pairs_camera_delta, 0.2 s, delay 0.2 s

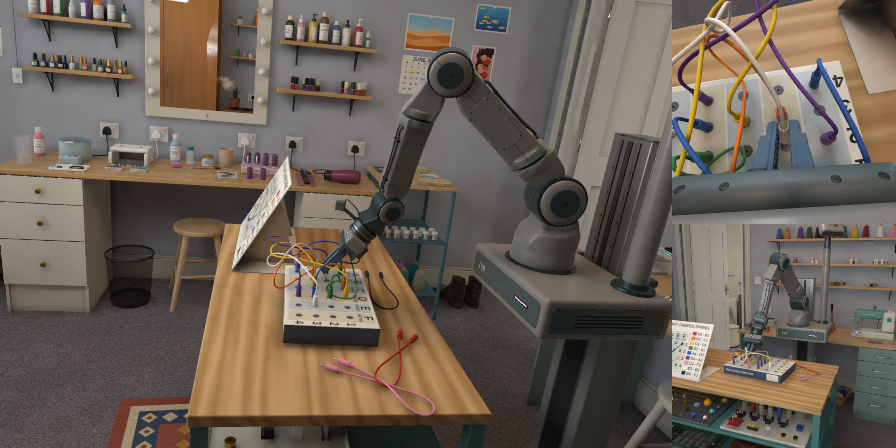R -28 110 1361, -70 69 20, -1 -29 96, 11. Base. Camera 1393, 9 -95 -29

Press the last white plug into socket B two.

position x=+11 y=+1 z=+0 rotation rx=+0.1 ry=+0.5 rz=-1.3 grip=-4 | base forward=+0 left=+0 turn_left=+0.0
